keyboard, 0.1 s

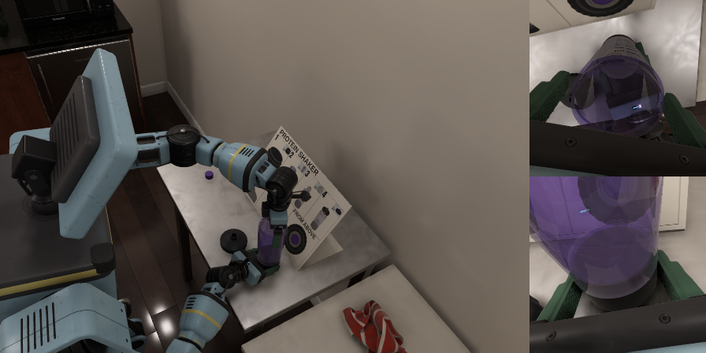R 107 1175 751, 71 39 59, 65 -2 -76, 79. L 112 1013 757, -1 100 0, 8 0 -100, 106. Base. Camera 1191, 6 72 69, 100 -8 0

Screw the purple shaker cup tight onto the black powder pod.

R> x10 L> q1
